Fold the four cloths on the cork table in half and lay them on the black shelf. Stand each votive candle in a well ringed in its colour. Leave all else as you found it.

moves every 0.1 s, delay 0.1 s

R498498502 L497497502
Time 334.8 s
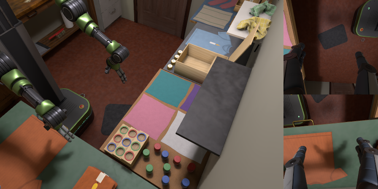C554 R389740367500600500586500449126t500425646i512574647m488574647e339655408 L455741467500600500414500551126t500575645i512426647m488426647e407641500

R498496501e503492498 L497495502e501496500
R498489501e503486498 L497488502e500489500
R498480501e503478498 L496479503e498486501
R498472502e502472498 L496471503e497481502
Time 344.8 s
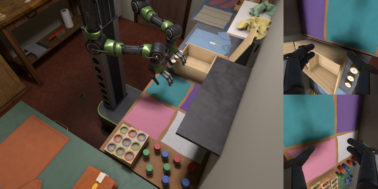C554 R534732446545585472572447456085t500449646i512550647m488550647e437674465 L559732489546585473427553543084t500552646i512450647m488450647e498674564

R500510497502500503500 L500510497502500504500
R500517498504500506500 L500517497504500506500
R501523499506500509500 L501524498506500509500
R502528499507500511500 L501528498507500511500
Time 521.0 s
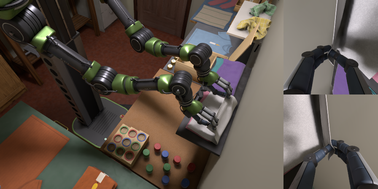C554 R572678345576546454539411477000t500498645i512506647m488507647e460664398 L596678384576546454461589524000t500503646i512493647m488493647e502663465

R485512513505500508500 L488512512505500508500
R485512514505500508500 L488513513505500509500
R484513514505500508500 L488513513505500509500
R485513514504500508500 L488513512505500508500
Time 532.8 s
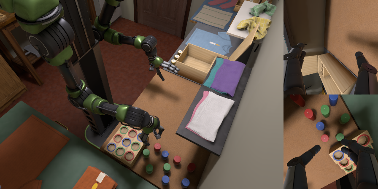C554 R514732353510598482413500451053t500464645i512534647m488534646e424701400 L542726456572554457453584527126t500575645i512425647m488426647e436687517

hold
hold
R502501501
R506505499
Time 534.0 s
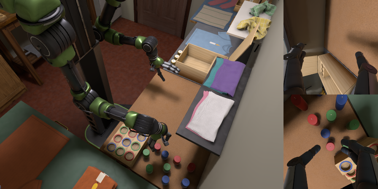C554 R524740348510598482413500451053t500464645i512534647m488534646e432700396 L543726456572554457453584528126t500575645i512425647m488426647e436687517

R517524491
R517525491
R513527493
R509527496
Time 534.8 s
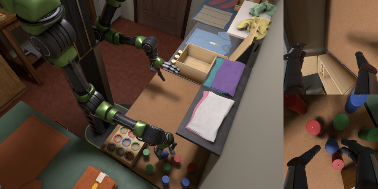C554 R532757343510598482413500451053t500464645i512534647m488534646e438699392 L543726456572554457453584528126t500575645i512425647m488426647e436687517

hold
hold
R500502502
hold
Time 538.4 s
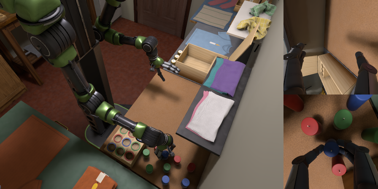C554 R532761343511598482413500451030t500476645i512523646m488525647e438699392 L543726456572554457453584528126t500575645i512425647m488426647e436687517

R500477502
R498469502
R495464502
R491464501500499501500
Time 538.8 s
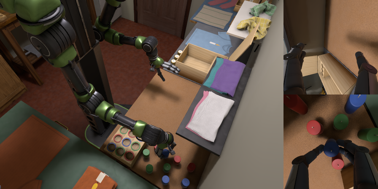C554 R532754343511598482413500451030t500476645i512523646m488525647e438699392 L543726456572554457453584528126t500575645i512425647m488426647e436687517

R485467500t500508498i500494498m500492498
R476473500500497501500t500509498i500493498m500491498
R468477500500496500500t500510497i500492498
R462484500500496500500
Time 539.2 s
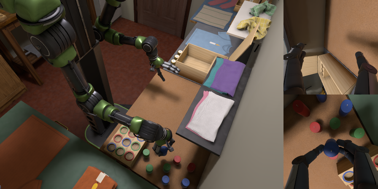C554 R527743343511598482413500450030t500476645i512522646m488524647e436700393 L543726456572554457453584528126t500575645i512425647m488426647e436687517

R459490500500496500500
R459495500500496500500
R459498500500496501500
R460500500500496501500
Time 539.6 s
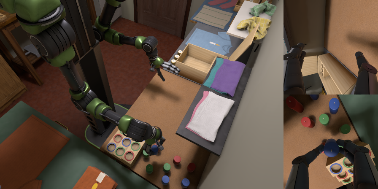C554 R515738342512598482416501446030t500476645i512522646m488524647e428700398 L543726456572554457453584528126t500575645i512425647m488426647e436687517

R460501500500496501500
R460501500500496500500
R459500500500496500500
R459500500500496501500
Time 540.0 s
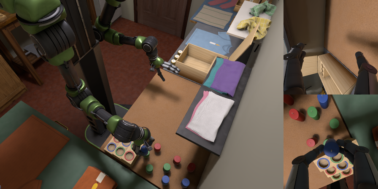C554 R502738341513598483418501442030t500476645i512522646m488524647e421701403 L543726456572554457453584528126t500575645i512425647m488426647e436687517

R459500500500496501500
R463501500
R468501500500497501500
R475501500
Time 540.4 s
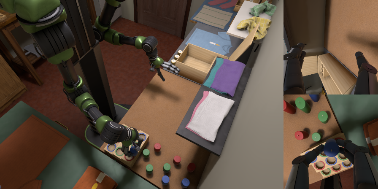C554 R488738341513598484421501439030t500476645i512522646m488524647e417700410 L543726456572554457453584528126t500575645i512425647m488426647e436687517

R482500500499498500500
R489501501
hold
R499501501500500501500
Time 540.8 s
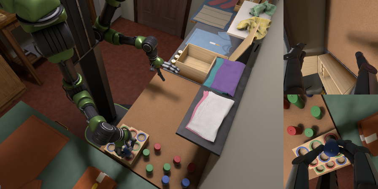C554 R481738340514598484422501437030t500476645i512522646m488524647e416699413 L543726456572554457453584528126t500575645i512425647m488426647e436687517

hold
hold
hold
R501500502
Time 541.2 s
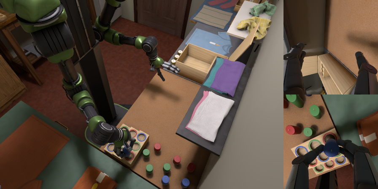C554 R480738340513598484422500437030t500476645i512522646m488524647e416699413 L543726456572554457453584528126t500575645i512425647m488426647e436687517

B499500500
Rm500490497 B491500500
B476500500
B460500500
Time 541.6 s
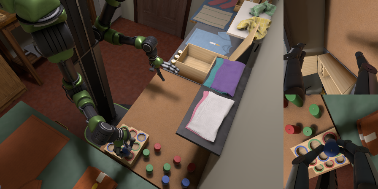C554 R479739341513598484422500437030t500476645i512522646m488524647e415699414 L542726457572555458453584528126t500575645i512425647m488426647e435687518

B450500500
B449500500
B455500500
B469500500
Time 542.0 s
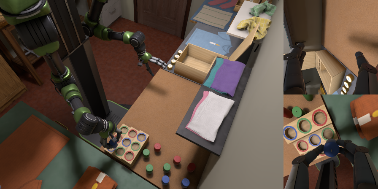C554 R460737352514598484422500437030t500476645i512522646m488524647e398699424 L522725468573554457454584527126t500575645i512425647m488426647e419686528

B487500500
hold
hold
hold
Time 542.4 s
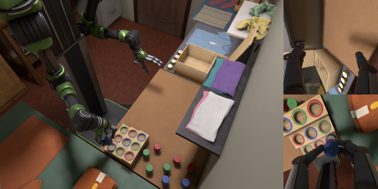C554 R457738354513598484422500437030t500476645i512522646m488524647e392699427 L519726470572554457453584528126t500575645i512425647m488426647e413687531

hold
hold
hold
hold
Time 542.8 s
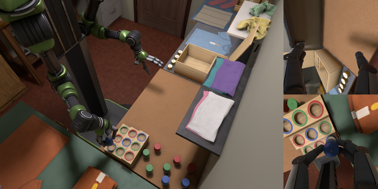C554 R456738355513598484422500437030t500476645i512522646m488524647e392699428 L519726470572554457453584527126t500575645i512425647m488426647e413687531

hold
hold
hold
hold
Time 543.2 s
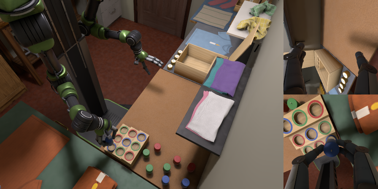C554 R457738354513598484422500437030t500476645i512522646m488524647e392699428 L520726470572554457453584528126t500575645i512425647m488426647e413687531

hold
R500508502
R501518502
R502528502
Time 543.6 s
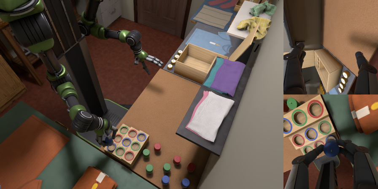C554 R457739354513598484422500437030t500476645i512522646m488524647e392699428 L519726470572554457453584528126t500575645i512425647m488426647e413687531

R502533502
R502533502
R502530502
R501520502
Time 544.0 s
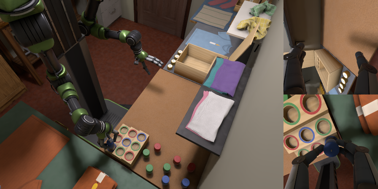C554 R457749354513598484422500437030t500476645i512522646m488524647e391699428 L519726470572554457453584528126t500575645i512425647m488426647e413687531

R501511502
hold
hold
hold
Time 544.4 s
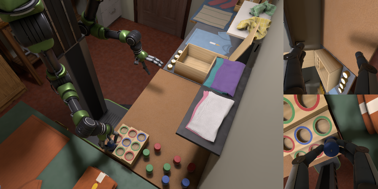C554 R457753355513598484422500437030t500476645i512522646m488524647e391699429 L519726470572554457453584528126t500575645i512425647m488426647e413687531

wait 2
R501502502
R500504502
R500506503
R500507502
R500508502
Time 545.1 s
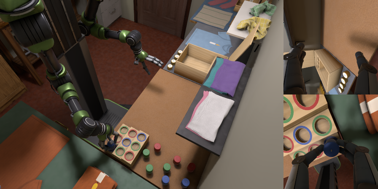C554 R457754355513598484422500437030t500476645i512522646m488524647e391699429 L519726470572554457453584528126t500575645i512425647m488426647e413687531

R501508502
R501508502
R501508502
R501508501
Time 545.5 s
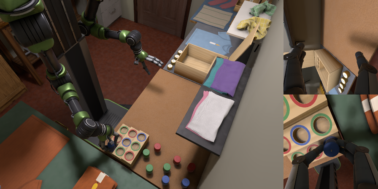C554 R457756355513598484422500437030t500476645i512522646m488524647e391699429 L519726470572554457453584528126t500575645i512425647m488426647e413687531

R501508501
R501506501
hold
R500500502
hold
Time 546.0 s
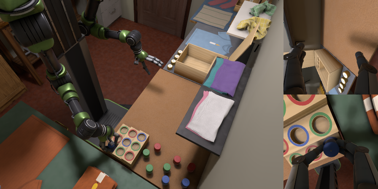C554 R457758355513598484422500437030t500476645i512522646m488524646e391699429 L519726470572554457453584528126t500575645i512425647m488426647e413687531

hold
hold
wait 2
Rt500505499i500496499m500495499
Rt500499500i500499500m500499500
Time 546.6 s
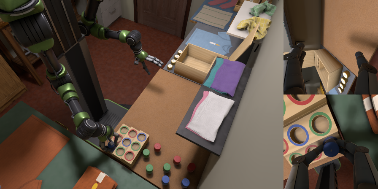C554 R457758355513598484422500437030t500476645i512522646m488524646e391699429 L519726470572554457453584528126t500575645i512425647m488426647e413687531

Rt500498500i500502500m500501500
Rt500498500i500503500m500503500
Rt500497500i500504500m500504500
Rt500492500i500509500m500508500
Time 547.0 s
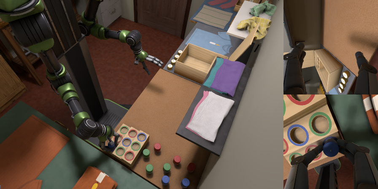C554 R457758355513598484422500437035t500473645i512524646m488526646e391699429 L519726470572554457453584528126t500575645i512425647m488426647e413687531

Rt500492500i500510500m500508500
hold
hold
hold
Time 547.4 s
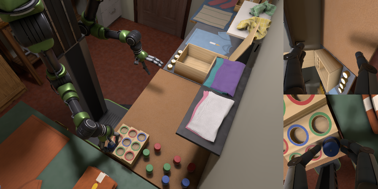C554 R457758355513598484422500437051t500465645i512533646m488533646e391699429 L519726470572554457453584528126t500575645i512425647m488426647e413687531

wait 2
R501495501
R501489501
R502480501
R505474502
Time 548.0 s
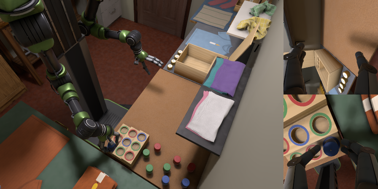C554 R457756355513598484422500437052t500465645i512534646m488534646e391699429 L519726470572554457453584528126t500575645i512425647m488426647e413687531

R514469501500501500500
R524469501500503500500
R535473500500504500500
R543480500500504500500
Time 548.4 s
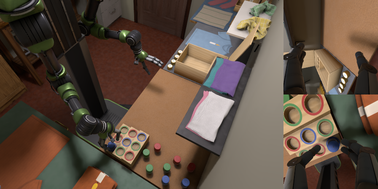C554 R460747355513598484422500438052t500465645i512534646m488534646e392699427 L519726470572554457453584528126t500575645i512425647m488426647e413687531

R548488500500504500500
R550495500500504500500
R551499500
R551500500500503500500
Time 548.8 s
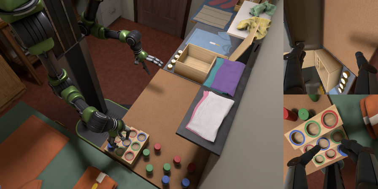C554 R474742354512598483419500442052t500465645i512534646m488534646e396700419 L519726470572554457453584528126t500575645i512425647m488426647e413687531

R552500500500503499500
R553500500500504499500
R553500500500504499500
R552500500500504500500
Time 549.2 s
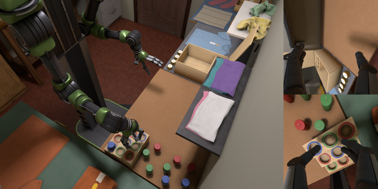C554 R491742354512598483417500445052t500465645i512534646m488534646e405700411 L519726470572554457453584528126t500575645i512425647m488426647e413687531

R550500500500504500500
R548501500
R546508500500503500500
R543516500500503500500
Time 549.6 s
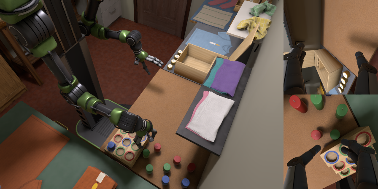C554 R508742353510598482414500448052t500465645i512534646m488534646e417699404 L520726470572554457453584528126t500575645i512425647m488426647e413687531

R535522500
R526525501499502499500
R516523502
R509520502
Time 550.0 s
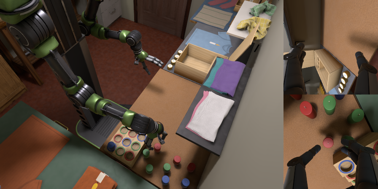C554 R520748353509598482413500451052t500465645i512534646m488534646e426696400 L520726470572554457453584528126t500575645i512425647m488426647e413687531

hold
hold
hold
R500501501
